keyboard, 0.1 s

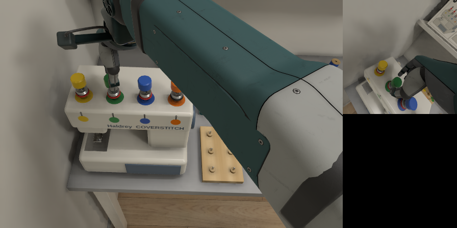R -105 393 361, -11 98 -18, -30 14 94, 25, tips 15 19 124, 15 75 125, 6 44 74. Base. Camera 687, 3 82 57, 100 -4 0

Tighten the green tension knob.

> a8 f1 w2 q1
